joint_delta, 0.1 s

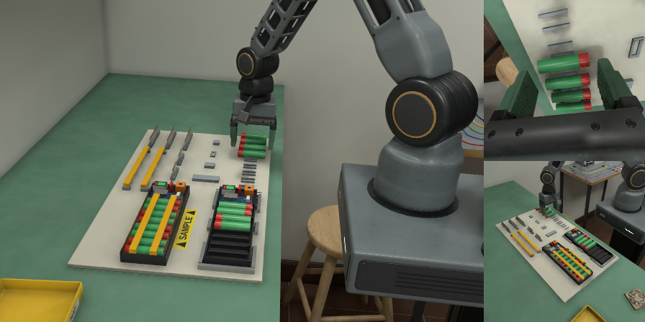R joints 40 32 115 1 32 -133, 372 -263 50, 1 1 -100, 100 3 1, 75. Torso joints 515. Base. Camera 291 849 559, 8 -89 -45, -99 -11 5

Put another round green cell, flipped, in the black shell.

R500506500499494501500 B500500500
